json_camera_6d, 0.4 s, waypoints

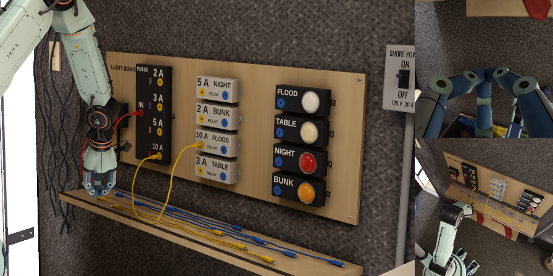R -300 144 1874, -13 83 54, 21 56 -80, 0, tips 0 -7 147, 6 4 148, -7 4 147. Base. Camera 583, 2 -98 -18
{"arm": {"position": [-0.300, 0.144, 1.874], "rotation": [0.969, -0.007, 0.248, 0.209, 0.558, -0.803], "gripper": 0.000, "thumb": [0.000, -0.007, 0.147], "index": [0.006, 0.004, 0.148], "middle": [-0.007, 0.004, 0.147]}, "base": [0.000, 0.000, 0.000]}

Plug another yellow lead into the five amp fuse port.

{"arm": {"position": [-0.260, 0.179, 1.977], "rotation": [0.849, 0.011, 0.529, 0.305, 0.807, -0.506], "gripper": 0.000, "thumb": [0.000, -0.003, 0.145], "index": [0.000, 0.000, 0.144], "middle": [-0.001, 0.000, 0.144]}, "base": [0.000, 0.000, 0.000]}
